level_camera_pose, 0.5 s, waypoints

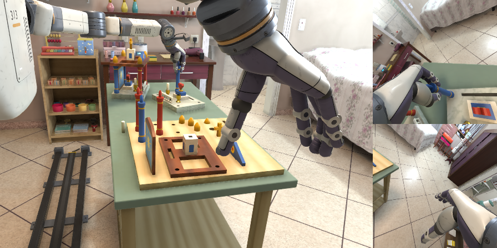R 109 152 325, 0 100 0, 97 0 26, 96, tips 15 -12 123, 21 106 124, 4 106 125, -13 107 122, -28 104 102. L -25 301 1433, 0 100 0, -50 0 -87, 12, tips 14 -30 124, 24 -57 126, 6 -57 125, -10 -41 61, -22 -40 55. Base. Camera 439, 2 38 93, 100 -5 0
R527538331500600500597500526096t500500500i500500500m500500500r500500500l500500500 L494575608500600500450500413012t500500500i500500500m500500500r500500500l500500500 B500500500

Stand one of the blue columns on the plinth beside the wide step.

L494575608500600500450500413039t501517500i500480500m500480500r500500502l500500502
